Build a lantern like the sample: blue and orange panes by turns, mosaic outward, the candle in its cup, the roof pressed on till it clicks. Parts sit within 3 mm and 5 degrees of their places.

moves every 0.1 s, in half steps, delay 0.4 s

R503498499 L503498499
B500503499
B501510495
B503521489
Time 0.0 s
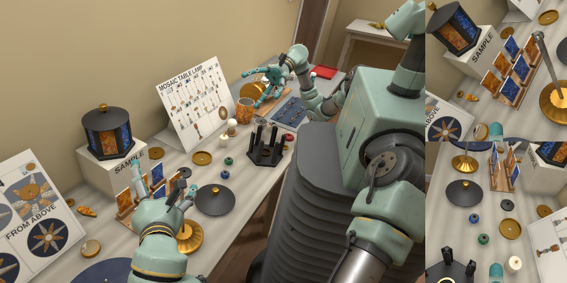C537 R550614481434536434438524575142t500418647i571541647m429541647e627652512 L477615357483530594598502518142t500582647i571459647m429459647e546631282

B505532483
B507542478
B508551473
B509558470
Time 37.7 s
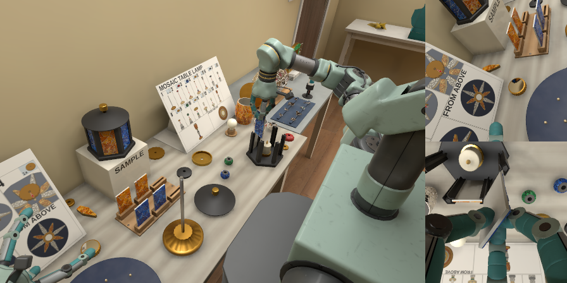C537 R553634472500600500410500457000t500490645i505504645m495504644e620593457 L427627329513530594599502486142t500582647i571459647m429459647e468643236

R501510498
R501514498
R501518498
R501526498
R501538498
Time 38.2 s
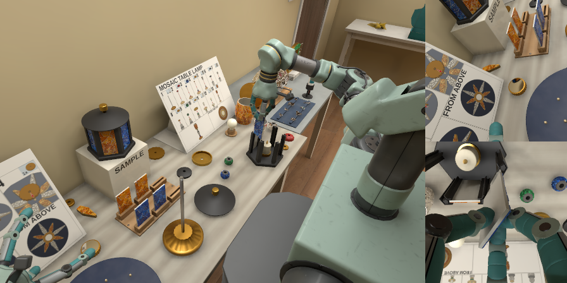C537 R553635471497600499409497458000t500490645i505504645m495504644e621594457 L427627329513530594599502486142t500582647i571459647m429459647e468643236

R503556499
R504574497
R504586497
R502588496
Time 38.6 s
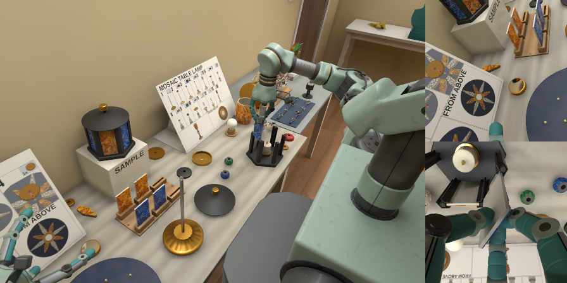C537 R553639471497600499409497458000t500490645i505504645m495504644e622595457 L427627329513530594599502486142t500582647i571459647m429459647e468643236

R501576498
R501558498
R501538498
R501522498t500530478i465479462m534479463
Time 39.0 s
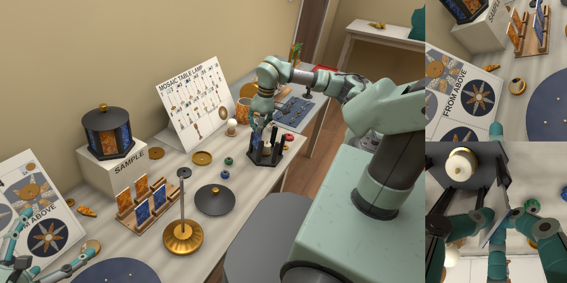C537 R553652471497600499409497458000t500490645i505504645m495504644e623599456 L427627329513530594599502486142t500582647i571459647m429459647e468643236

R501512498t500511494i485491490m514491490
Rt500499500i501500500m499500500
Rt500498500i501501500m499501500
Rt500498500i502501500m498501500
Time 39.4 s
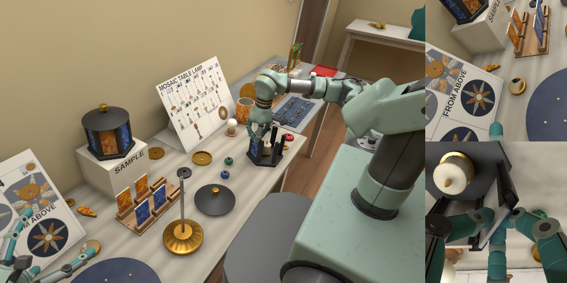C537 R553661471497600499409497458000t500490645i505504645m495504645e624601456 L427627329513530594599502486142t500582647i571459647m429459647e468643236

Rt500497499i503501499m497501499
Rt500492500i509504500m492504500
Rt500490500m492504501
Rt500495501i507503501m493503502
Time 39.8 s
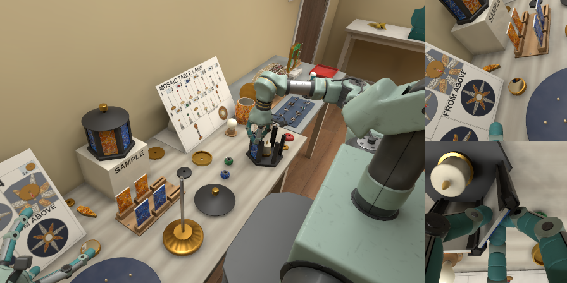C537 R553661471497600499409497458005t500487646i507506646m493506645e624601456 L427627329513530594599502486142t500582647i571459647m429459647e468643236

Rt500500501i504502501m496501501
R503488499
R503472499m498500500
R495446496500496500500i501500500
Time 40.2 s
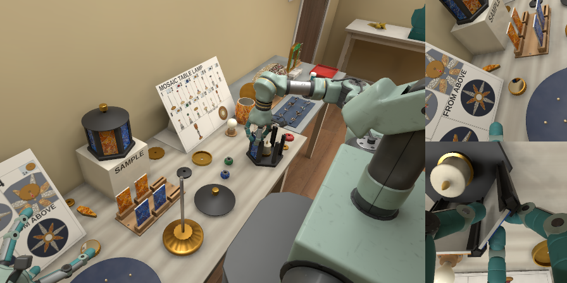C537 R553661471497600499409497458022t500478646i515509646m486509646e624601456 L427627329513530594599502486142t500582647i571459647m429459647e468643236

R485416491500490500500
R461412475502476501500
R432432457502460501500
R407462444502444501500
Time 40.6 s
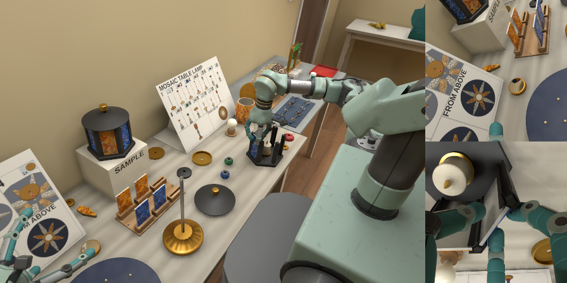C537 R553658471497600499409497458023t500480646i517510647m483510646e624600456 L427627329513530594599502486142t500582647i571459647m429459647e468643236

R395484436503434499500e394488519 Le498502504
R393494435503426499500e391490516
R397498437503422499500e388484509
R401498438503418499500e392486505
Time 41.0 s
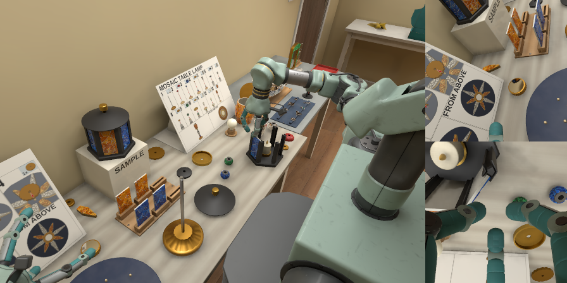C537 R544647466497600499419497442024t500480646i517510646m483510646e615598458 L427627329513530594599502486142t500582647i571459647m429459647e468643236

R404498440502414501500
R406498441502414501500
R405498443502412501500
R405500443503412499500
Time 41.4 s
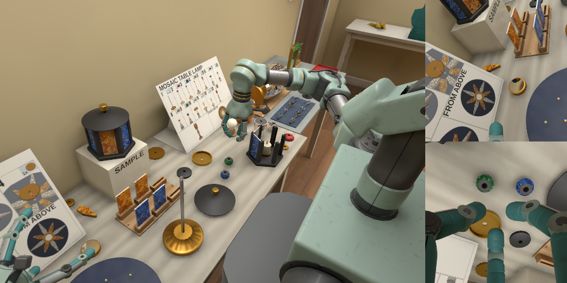C537 R525647455498600499455499411024t500480646i517510646m483510646e598596461 L427628329513530594599502486142t500582647i571459647m429459647e468643236

R405500443501412498500
R405498443500414500500
R405498443500414500500
R404498442502416501500
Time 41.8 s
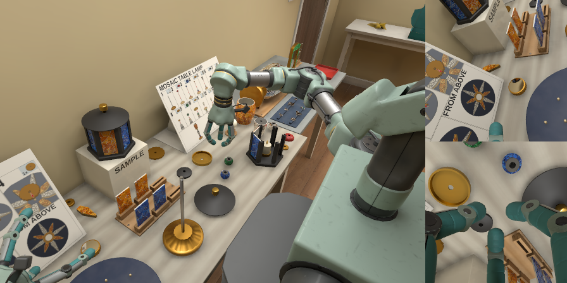C537 R512647447499600499496499400024t500480646i517510646m483510646e582593459 L427627329513530594599502486142t500582647i571459647m429459647e468643236

R401500438502420501500
R395498436502424501500
R390500433500430500500
R384500431500440500500
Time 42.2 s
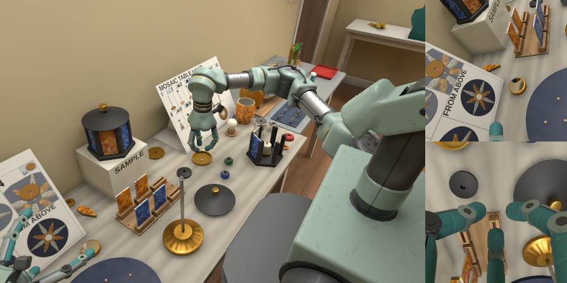C537 R496647438500600499542499409024t500480646i517510646m483510646e565591455 L427627329513530594599502486142t500582647i571459647m429459647e468643236

R377504427500454500500
R376508425500470500500
R378514426
R397522437501494503500
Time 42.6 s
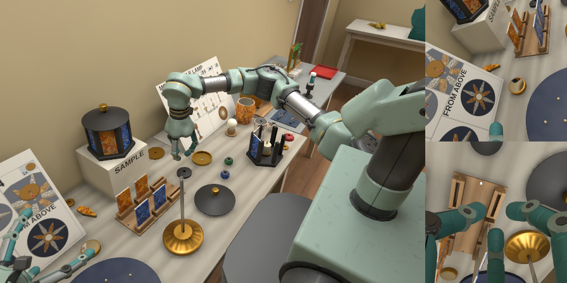C537 R478647428501600499574499433024t500480646i517510646m483510646e546588446 L427628329513530594599502486142t500582647i571459647m429459647e468643236

R424528454
R455524473
hold
R495506496
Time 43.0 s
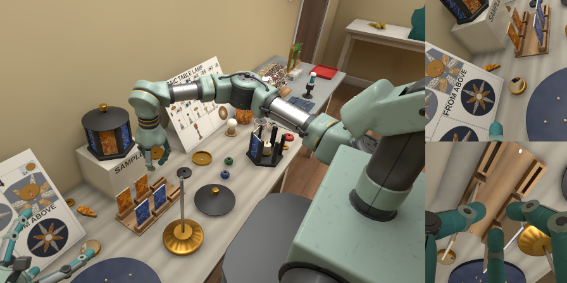C537 R458650416502600499583498444024t500480646i517510646m483510646e527589429 L427628329513530594599502486142t500582647i571459647m429459647e468643236

hold
R503498499
hold
hold
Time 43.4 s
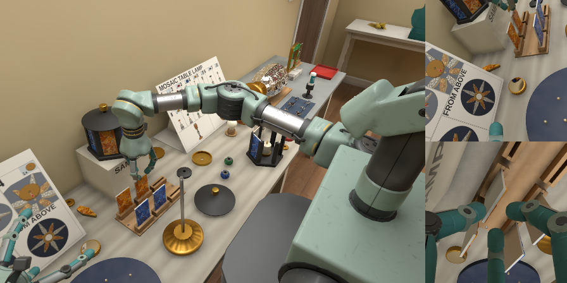C537 R452653413501600500583499444024t500480646i517510646m483510646e522592423 L427628329513530594599502486142t500582647i571459647m429459647e468643236

hold
R505496503
hold
hold
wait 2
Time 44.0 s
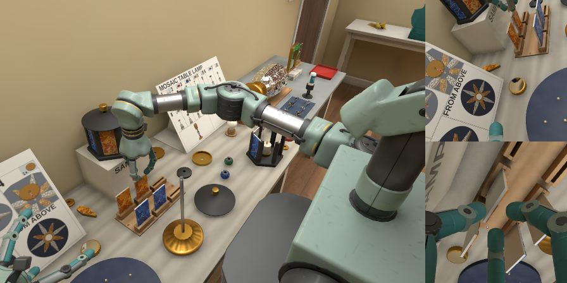C537 R452653413500600500583500444024t500480646i517510646m483510646e522592423 L427628329513530594599502486142t500582647i571459647m429459647e468643236

R504506500
R504518500
R507532499
R504540500
R504538500
R504532500t500504500i497498500m503499500
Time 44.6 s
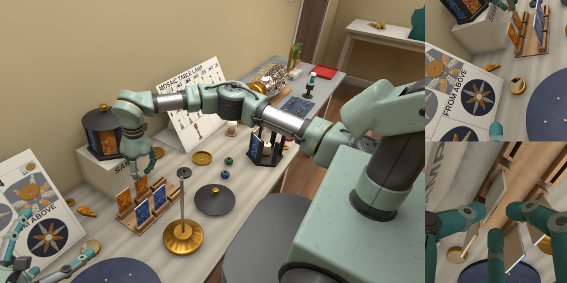C537 R452654413500600500583500444024t500480646i517510646m483510646e522592424 L427628329513530594599502486142t500582647i571459647m429459647e468643236

R504522500i496498500
R504516500t500505500i496498500m504498500
Rt500505500i496498500m504498500
Rt500504500i496497500
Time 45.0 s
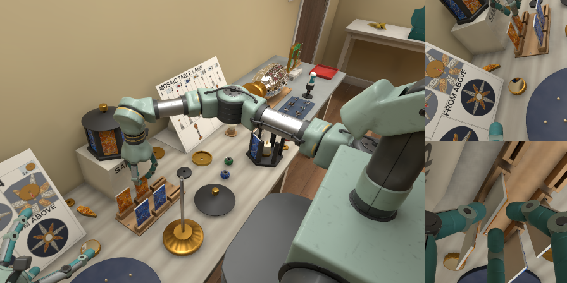C537 R452660413500600500583500444024t500480646i517510646m483510646e522596424 L427628329513530594599502486142t500582647i571459647m429459647e468643236

Rt500505500i496497500m504498500
Rt500505500i495497500m504498500
Rt500499500i499500500
Rm504497500
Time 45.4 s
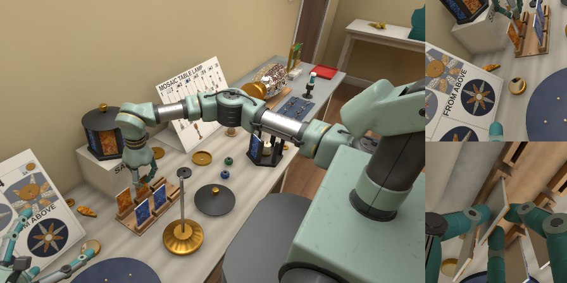C537 R453663413500600500583500444013t500486646i513507647m487508646e522598424 L427628329513530594599502486142t500582647i571459647m429459647e468643236

R503488499t500499499m505496500
R504470500
R504434500t500509496i490493494m510494494
R504396502t500526484i470482475m528483474
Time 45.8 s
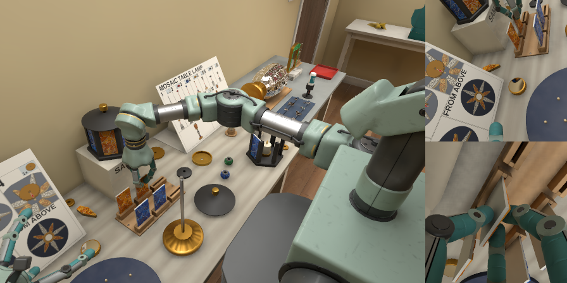C537 R453663413500600500583500444009t500487647i510507647m490506647e522598424 L427628329513530594599502486142t500582647i571459647m429459647e468643236

R514366504t500537470i460476454m539476452
R530350512t500539465i459476446m540475445
R562364527t500538466i460476447
R601400543t500537467i460476448
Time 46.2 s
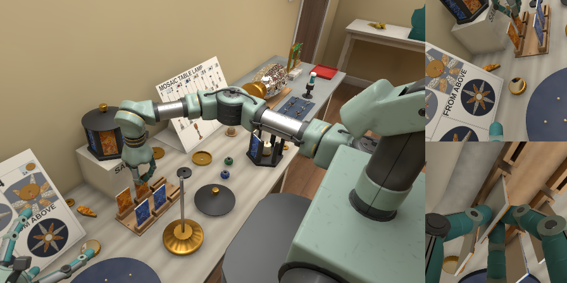C537 R453657413500600500583500444003t500488646i507505645m495504646e523593424 L427628329513530594599502486142t500582647i571459647m429459647e468643236

R633442560500504500500t500537468e611474602
R651472568500514500500e627498610
R655488570500524500500e633508602
R654496567500534500500
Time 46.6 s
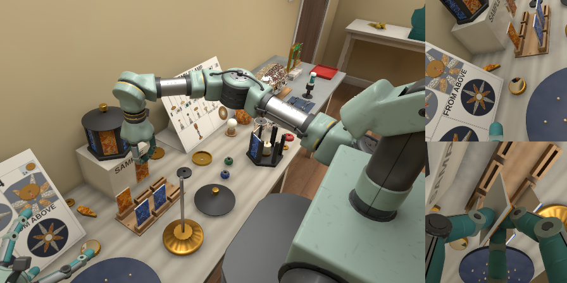C537 R457635415500600500583500444000t500490644i505505644m496504645e530579429 L427628329513530594599502486142t500582647i571459647m429459647e468643236

R651498564498542499500
R649498563498548499500
R649498565499552497500
R647498564501554498500
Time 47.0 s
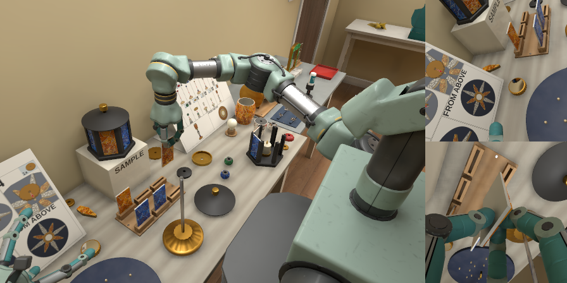C537 R480631426499600500578501437000t500490644i505505644m496504645e551578447 L427627329513530594599502486142t500582647i571459647m429459647e469643236

R644498565501556498500
R643498562500556500500
R643498562500558500500
R643498562500556500500
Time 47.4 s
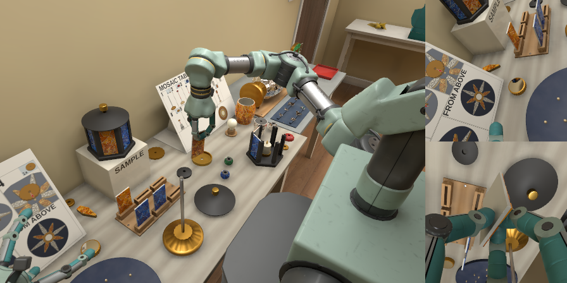C537 R507631437499600500556501417000t500491644i505505644m496504645e575580456 L427627329513530594599502486142t500582647i571459647m429459647e469643236

R645498563501554498500
R647498564499550497500
R645498563499546497500
R643500562500538500500
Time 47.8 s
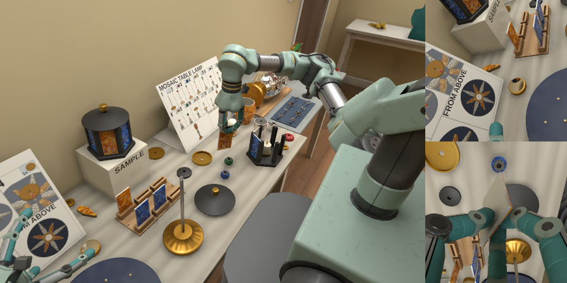C537 R530631448499600501527501404000t500491644i505505644m496504645e598584459 L427627329513530594599502486142t500582647i571459647m429459647e469643236

R623506553500530500500
R596516540500518500500
R560518523501510498500
R530512512
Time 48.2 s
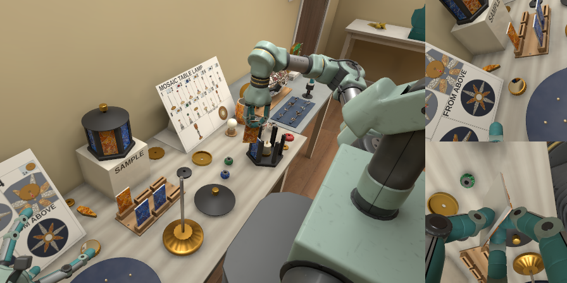C537 R550631457500600500503500400000t500491644i505505644m496504645e621588456 L427627329513530594599502486142t500582647i571459647m429459647e469643236

hold
hold
hold
hold
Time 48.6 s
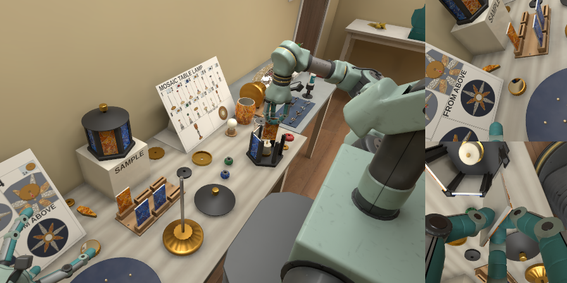C537 R565633463500600500492500400000t500491644i505505644m496504645e632593453 L427627329513530594599502486142t500582647i571459647m429459647e468643236

hold
hold
R499498497
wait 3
R499498497494500499500
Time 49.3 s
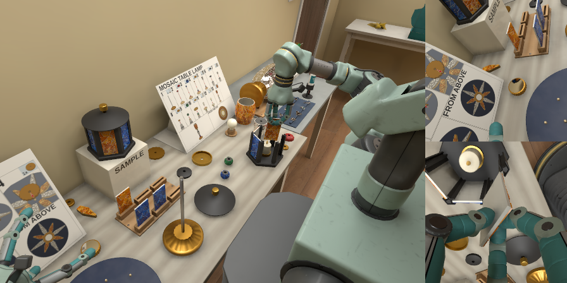C537 R565634464500600501492501400000t500491644i505505644m496504645e632593453 L427627329513530594599502486142t500582647i571459647m429459647e468643236

R499500497490502498500
R498506499
R498510499495500497500
R501514498
R501516498
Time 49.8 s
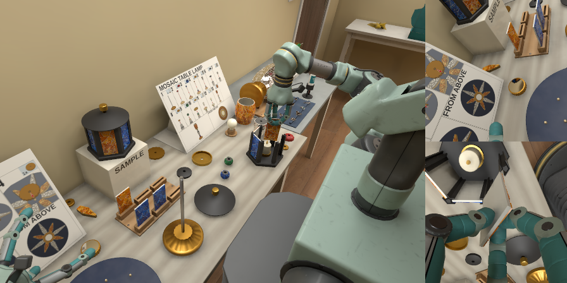C537 R565634463501600498492498400000t500491644i505505644m496504645e632593453 L427627329513530594599502486142t500582647i571459647m429459647e468643236

R504526497
R503538499
R503558499
R501574498
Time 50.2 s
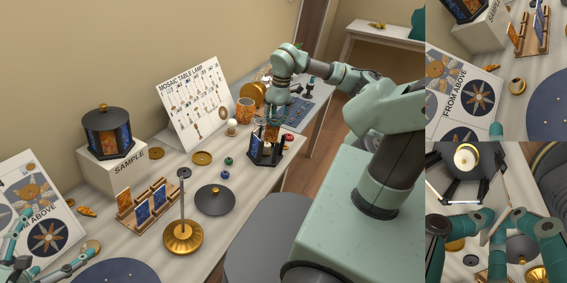C537 R565636463502600496492496400000t500491644i505505644m496504645e631593453 L427627329513530594599502486142t500582647i571459647m429459647e468643236

R501586498
R501588498
R501576498
R501558498
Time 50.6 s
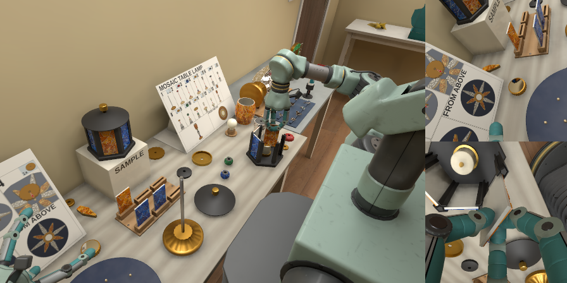C537 R565643463502600496492496400000t500491644i505505644m496504645e632595453 L427627329513530594599502486142t500582647i571459647m429459647e468643236

R501538498
R501522498t500530478i466479464m534479462
R501512498t500511494i486491491m514491490
Rt500499500i501500500m499500500
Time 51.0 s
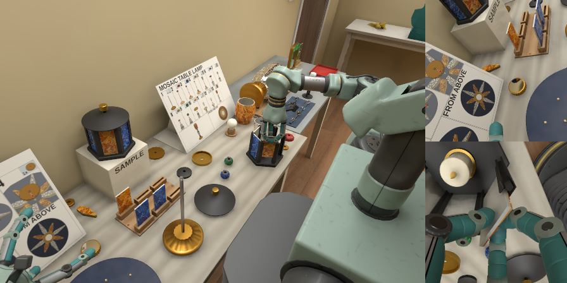C537 R565657463502600496492496400000t500491644i505505644m496504645e633597453 L427627329513530594599502486142t500582647i571459647m429459647e468643236

Rt500498500i501501500m499501500
Rt500498499i502501499m498501499
Rt500497499i503501499m497501499
Rt500492501i507503501m491504501
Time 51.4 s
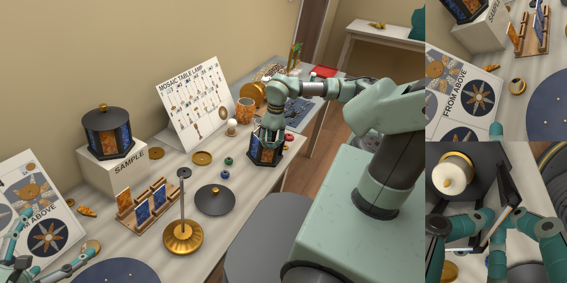C537 R565661463502600496492496400001t500489645i506505645m495505646e633598453 L427627329513530594599502486142t500582647i571459647m429459647e468643236

Rt500490502i508503502m491504501
Rt500495502i507503502m492503501
Rt500500501
R503488499
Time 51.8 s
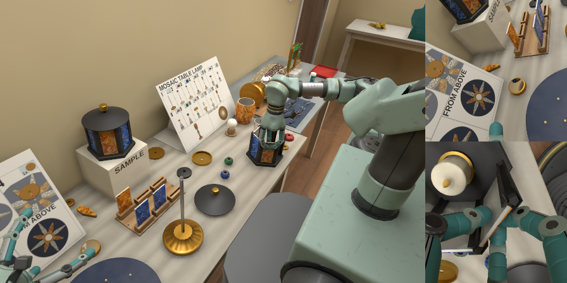C537 R565661463502600496492496400008t500486644i509507644m492506645e633598453 L427627329513530594599502486142t500582647i571459647m429459647e468643236

R503472499
R496444494i501500500
R483416485500496500500
R455414468500490500500
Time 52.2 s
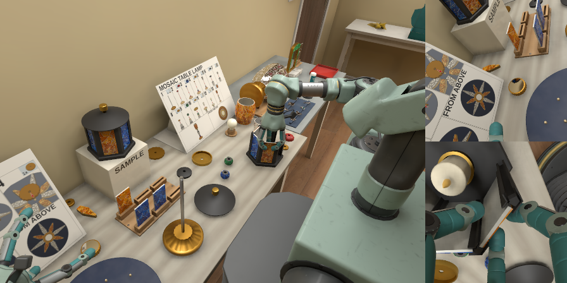C537 R565661463502600496492496400023t500479647i516510646m483510646e633598453 L427627329513530594599502486142t500582647i571459647m429459647e468643236

R421434448502482501500e424468526
R394464429502474501500
R379484419501468503500
R376494416499462502500
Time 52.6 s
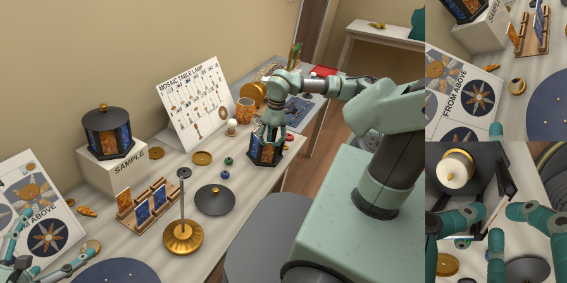C537 R562651462502600496494496400023t500480647i517510646m483510646e631596454 L427627329513530594599502486142t500582647i571459647m429459647e468643236

R374500415499458502500
R376500416501456503500
R379500415501454503500
R378498417500452504500
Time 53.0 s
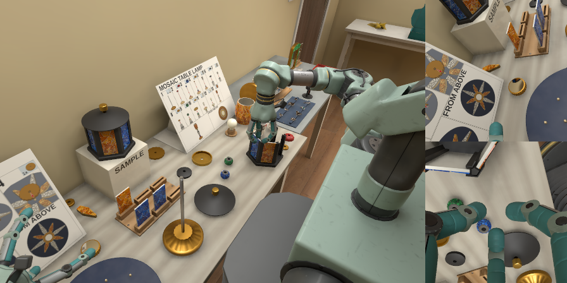C537 R547647452502600497507497400023t500480647i517510646m483510646e613591459 L427628329513530594599502486142t500582647i571459647m429459647e468643236

R378500417501452503500
R377500418501452503500
R377500418501452503500
R380500417501452503500
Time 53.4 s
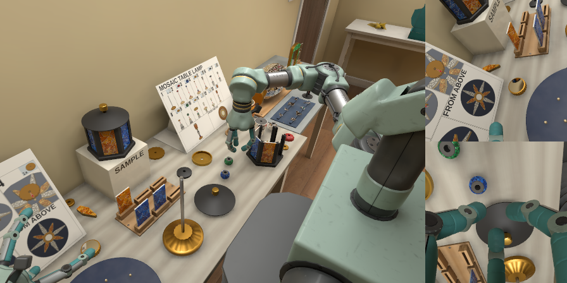C537 R527647439502600498531497405023t500480647i517510646m483510646e590589460 L427627329513530594599502486142t500582647i571459647m429459647e468643236

R378500417501454503500
R378502417501456503500
R376504416501460503500
R379508419501464503500
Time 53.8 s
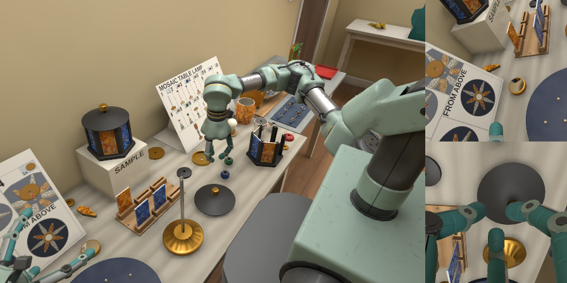C537 R507647426502600499555498417023t500480647i517510646m483510646e567587455 L427628329513530594599502486142t500582647i571459647m429459647e468643236

R382514421501470503500
R401520434501478503500
R428526451501484503500
R458524472
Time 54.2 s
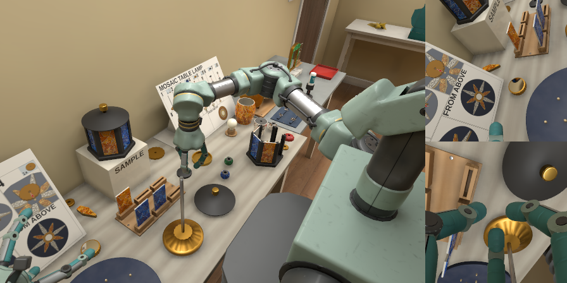C537 R486648413501600499574499433023t500480647i517510646m483510646e545587445 L427628329513530594599502486142t500582647i571459647m429459647e468643236

R482516487
hold
hold
hold
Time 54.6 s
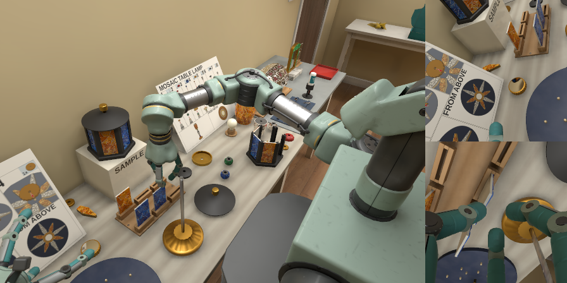C537 R470651402501600500582499442023t500480647i517510646m483510646e532589434 L426628329513530594599501486142t500582647i571459647m429459647e468643236

hold
hold
hold
hold
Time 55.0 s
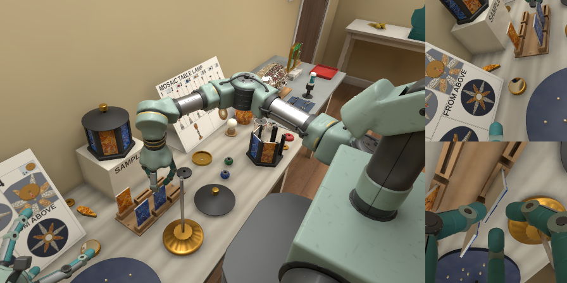C537 R469653401500600500582500443023t500480647i517510646m483510646e531589434 L427628329513530594599502486142t500582647i571459647m429459647e468643236

R505498503
hold
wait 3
R502506501
R502516501
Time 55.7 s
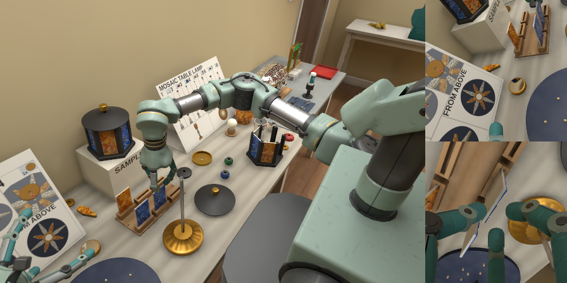C537 R469653402500600500582500443023t500480647i517510646m483510646e532589434 L427628329513530594599502486142t500582647i571459647m429459647e468643236

R502530501
R503538499500498500500
R503538499
R503532499t500504500i497498500m503498500
R502524501t500505500i496498500m504498500
R502516501t500505500m504498500
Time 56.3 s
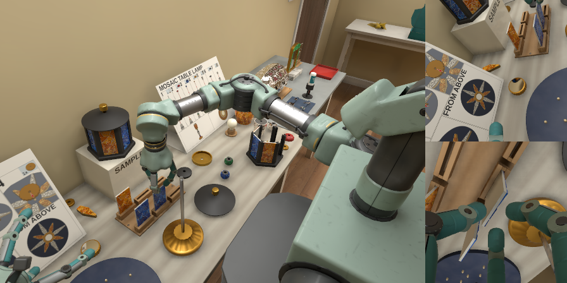C537 R469657402500600500582500443023t500480647i517510646m483510646e531592434 L427628329513530594599502486142t500582647i571459647m429459647e468643236

Rt500505500i496498500m504498500
Rt500505500i496498500m504498500
Rt500505500i496498500m504497500
R504498500t500501500i496497500m504497500
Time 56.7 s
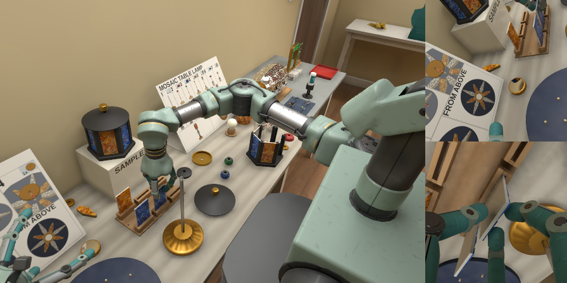C537 R469662402500600500583500444017t500484647i514508646m485509646e531595434 L427628329513530594599502486142t500582647i571459647m429459647e468643236

Ri501500500m504497500
Rt500518490i481488486m520488486
R504488502t500533476i465479465m535479465
R502470501t500542462i459475447m540475446
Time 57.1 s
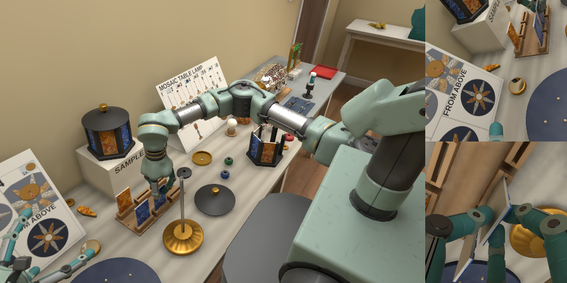C537 R469663402500600500583500444009t500489647i511507647m489507647e531595434 L427628329513530594599502486142t500582647i571459647m429459647e468643236

R503436499t500540463i462475451m538475450
R503398499t500538466i461475451m538475449
R511368505
R526350514
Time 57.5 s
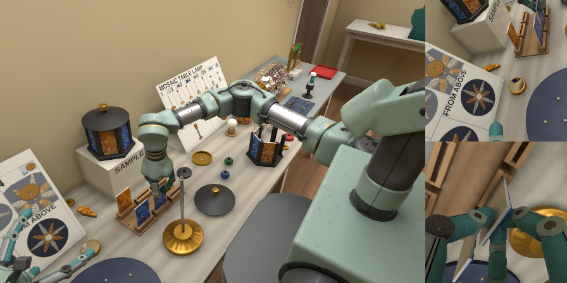C537 R469662402500600500583500444000t500491646i505506644m496506644e531595434 L427628329513530594599502486142t500582647i571459647m429459647e468643236

R555366532
R591400556
R620440574
R638470587
